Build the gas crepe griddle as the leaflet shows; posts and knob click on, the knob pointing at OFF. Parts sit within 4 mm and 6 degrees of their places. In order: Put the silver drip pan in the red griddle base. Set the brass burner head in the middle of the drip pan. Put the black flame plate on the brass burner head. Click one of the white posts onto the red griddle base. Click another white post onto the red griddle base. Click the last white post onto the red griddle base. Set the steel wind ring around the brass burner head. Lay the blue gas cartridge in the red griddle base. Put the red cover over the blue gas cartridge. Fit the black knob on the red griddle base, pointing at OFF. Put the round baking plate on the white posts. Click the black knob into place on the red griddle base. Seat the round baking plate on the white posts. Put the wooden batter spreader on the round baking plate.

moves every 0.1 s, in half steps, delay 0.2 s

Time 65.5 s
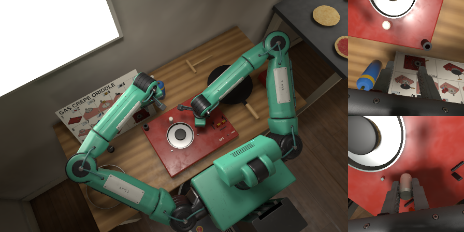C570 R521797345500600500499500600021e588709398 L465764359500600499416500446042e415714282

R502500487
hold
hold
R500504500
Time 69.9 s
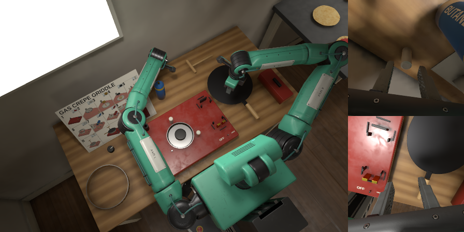C570 R562766387500600499554500584042e654717389 L459806426478597511454499411042e449737330

R507494508501500497500
hold
hold
hold
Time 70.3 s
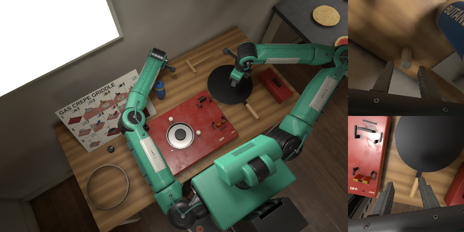C570 R565765391501600500555500583042e657718388 L459806426479597511454499411042e449737330

hold
R496498495
L499498496
hold
R499498496 L499496496
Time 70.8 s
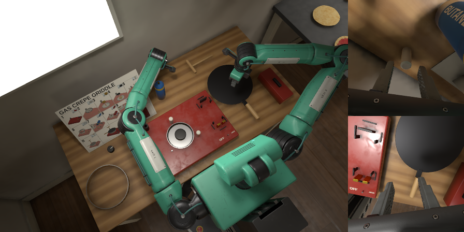C570 R565765391501600500555500583042e656718388 L459806426478597511454499411042e449737330

L499496496
hold
L497504497
L495512497
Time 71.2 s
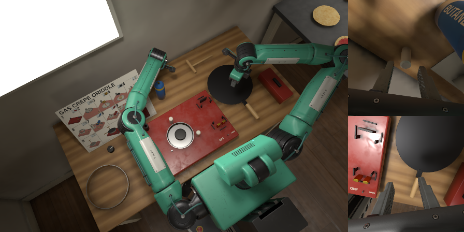C570 R565765390501600500555500583042e656718388 L459806426478597511454499411042e449737330

L492522501
L492530501
L492534501
L492534503
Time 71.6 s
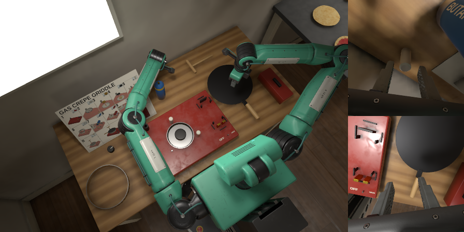C570 R565765390501600500555500583042e656718388 L457811426478597510454499411042e449740331

L494528500
L496518499
L497508499
hold
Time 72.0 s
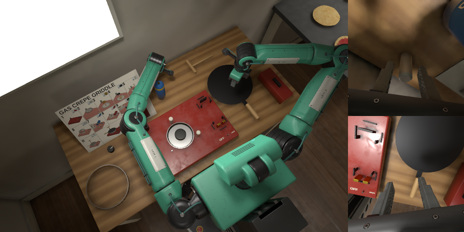C570 R565765391501600500555500583042e656718388 L456817427479597510454499411042e449744332

hold
L501498496502500499460
L499498496502500499460
L499496496500500500462
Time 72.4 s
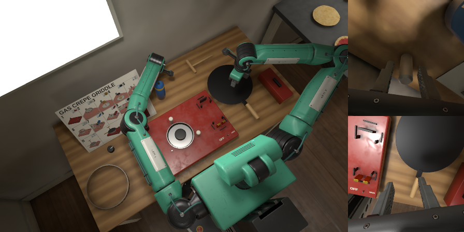C570 R565765390501600500555500583042e656718388 L456818427479597511454500411038e449744332

hold
hold
hold
hold
hold
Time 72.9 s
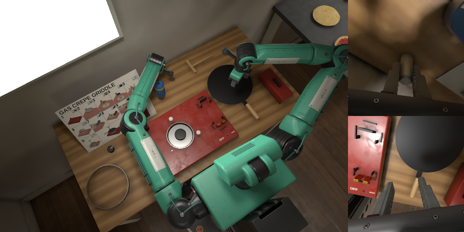C570 R565765390501600500555500583042e656718388 L456817427479597511454500411021e449744332

L499470496
L499440496
L501410491
L504390486500498500500
L504380475500492500500
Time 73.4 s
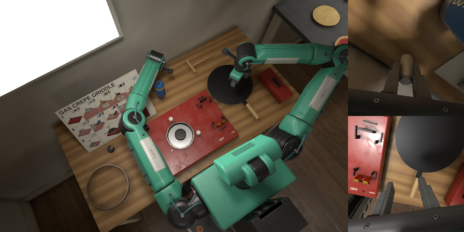C570 R565765391501600500555500583042e656718388 L456806427479597511453500411021e448738330

L507380464500484500500
L512388446500472500500
L517402425498460501500e488430464
L524430399497450499500e476434453
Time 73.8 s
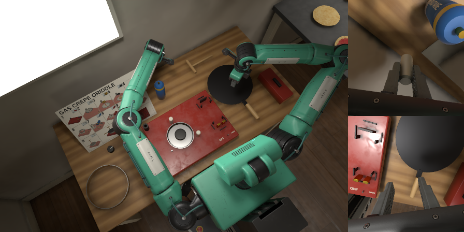C570 R565765390501600500555500583042e656718388 L458780419477597509465500406021e446723324

L527460384499446498500e465446444
L528486375500446500500e462458441
L531502372498446501500e465466444
L533514371497444499500e466474448
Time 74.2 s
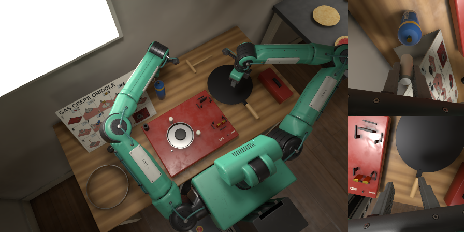C570 R565765390501600500555500583042e656718388 L464770396476597500503501400021e439709311

L533524371497444499500e467480450
L532530374497446499500e470484453
L533534375499446498500e474486454
L533540375499444498500e475490456
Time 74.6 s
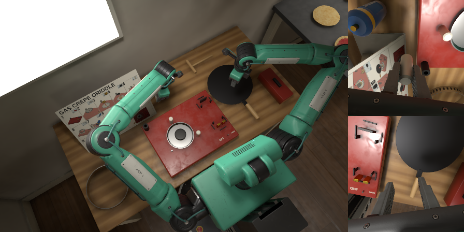C570 R565765390501600500555500583042e656718388 L472775368478597489543500410021e432703299

L533544377497444499500e476494459
L532548380497446499500e480496465
L531550382500450500500e480498466
L530552387500460500500e482500472
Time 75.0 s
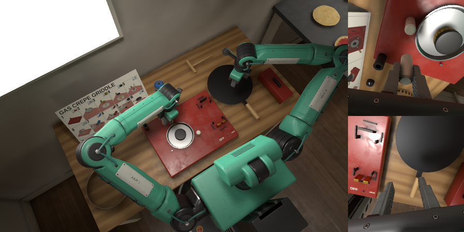C570 R565765390501600500555500583042e656718388 L479784342484597481576500435021e427700289

L529550398499474498500e487504479
L523540417499486498500
L516528440
L508516468
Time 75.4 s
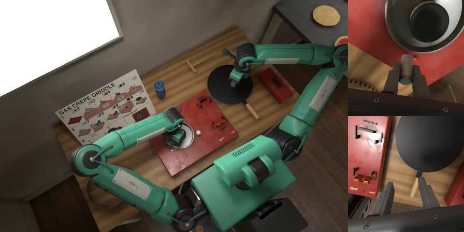C570 R565765390501600500555500583042e656718388 L485794321488597479588500453021e424700284

hold
hold
hold
hold
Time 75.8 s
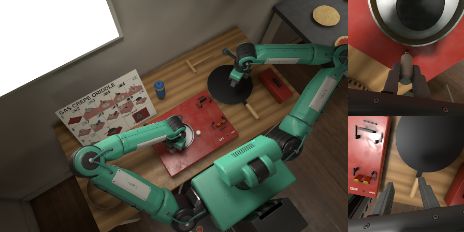C570 R564765390501600500555500583042e656718388 L486797317489597478588500453021e423701284

hold
hold
L499500498
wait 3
L500504500
L500510500
L500512500
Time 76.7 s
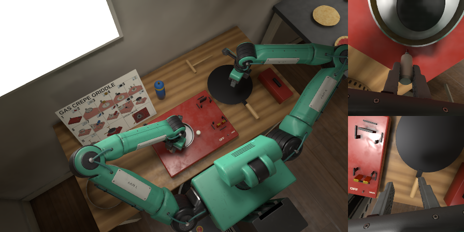C570 R565765390501600500555500583042e656718388 L486797317489597478588500453021e423701284

L501512497
L501514497
L501514497
L499514498
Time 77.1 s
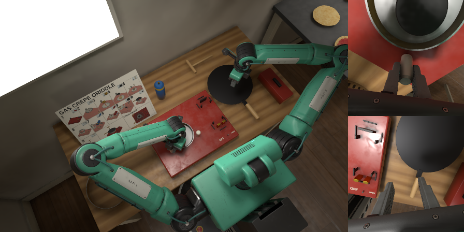C570 R565765390501600500555500583042e656718388 L486800317489597478588500453021e423703286

L499512498
L499512498
L499516496
L499524496
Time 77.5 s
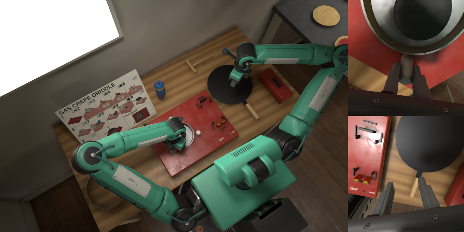C570 R565765390501600500555500583042e656718388 L486803317489597478588500453021e423704288

L499526496e503510516
L501518496
L501508496
L501506496
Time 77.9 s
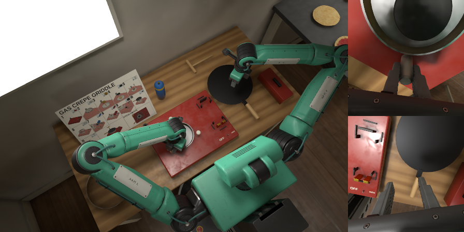C570 R565765390501600500555500583042e656718389 L486803317488597478588500453021e424703288

hold
hold
hold
L501500497
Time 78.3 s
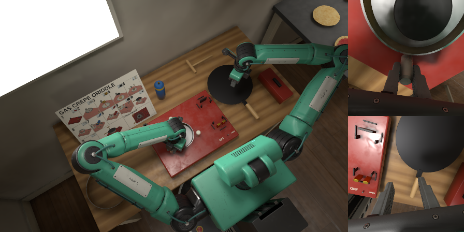C570 R565765390501600500555500583042e656718388 L486803317488597478588500453021e424703288

L501496497
L501494497
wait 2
L501494497500500500521
hold
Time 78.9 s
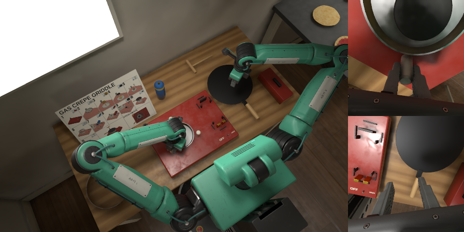C570 R564765390501600500555500583042e656718388 L486803317489597478588500453021e423703288

hold
L499498496
hold
hold
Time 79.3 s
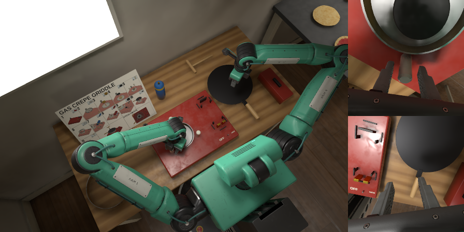C570 R565765390501600500555500583042e656718388 L486802317488597478588500453042e424703288

L501484502
L504456507
L482444502499502498500
L438454491501508496500
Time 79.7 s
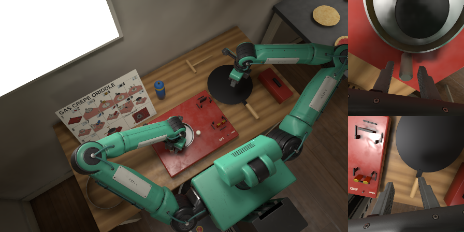C570 R564765391501600500555500583042e656718388 L487798318489597478588500453042e424701286

L406480483502526493480e440528396
L393512476504548488500e436554389
L394530474505560484500e436574384
L396532473506564485500e446582381
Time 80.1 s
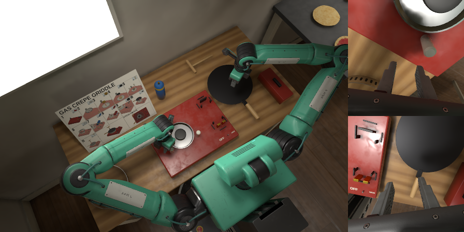C570 R564765390501600500555500583042e656718388 L469793315491598482577496436022e412707264

L399532474506566487500
L401532476506566487500e469598386
L401532476507566489500
L399532474510566491500
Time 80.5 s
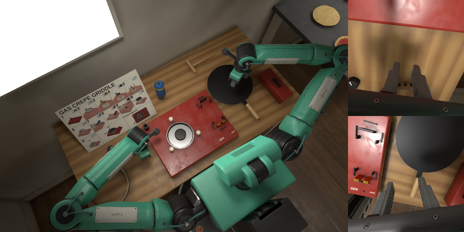C570 R564765390501600500555500583042e656718388 L446800310496599490536492407022e402727237

L397532475510564492500
L397532475509560495500
L408530478506544498500
L426524480504522501500
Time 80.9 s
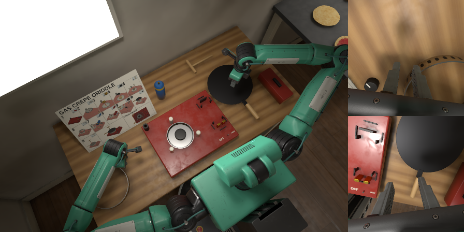C570 R564765390501600500555500583042e656718388 L423808304500600499489499401022e404743215

L450514489503508501500
L480504496
hold
hold
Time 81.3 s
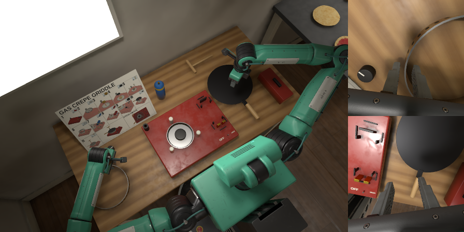C570 R564765390501600500555499583042e656718388 L412812301501600501478501402022e405747209

hold
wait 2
L504496499
L504496501
hold
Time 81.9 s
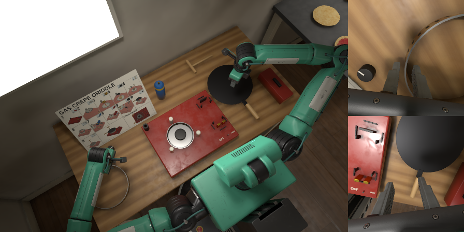C570 R564765390501600500555499583042e656718388 L412812301500600500479501402022e405747209

hold
hold
L501510496498500501500
L501522496497500499500
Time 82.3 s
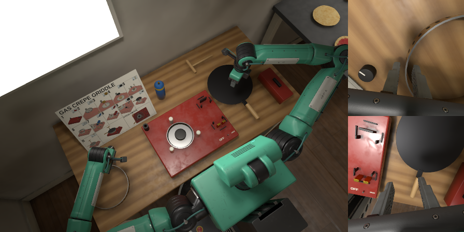C570 R564765390501600500555499583042e656718388 L412812302500600500479501402022e405747209

L501528497
L502528499
L502528499
L501526497
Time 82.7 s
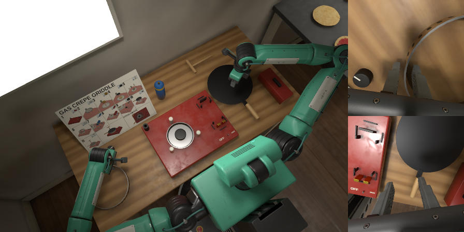C570 R564765390501600500555499583042e656718388 L412818301501600499479499402022e405748210

L501518497
L502510499
hold
L501500497
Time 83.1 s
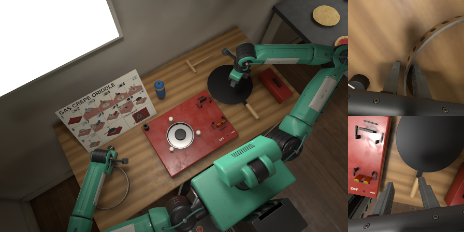C570 R564765390501600500555499583042e656718388 L412822301501600499479500402022e404748211

L501498497500500500478
hold
L502498499
hold
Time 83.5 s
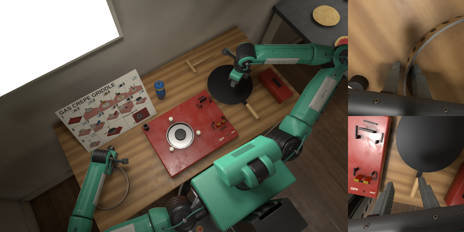C570 R564765390501600500555499583042e656718388 L412822301501600499479499402003e404748211

hold
hold
L504478501
L509454503
L526434515498490501500
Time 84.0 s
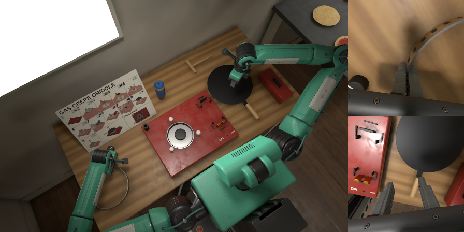C570 R564765390501600500555499583042e656718388 L412822301501600499479500402003e405748211

L543422528498476501500
L557422540498456501500
L568428545499440503500e488450565
L571434548501434502500e492444572
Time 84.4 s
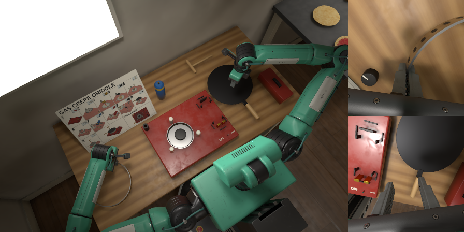C570 R564765390501600500555499583042e656718388 L419807306501600499492499400003e403743217

L573436550500432500500e495442575
L576442551499432498500e500444582
L578448552500432500500e506438589
L581456553500432500500
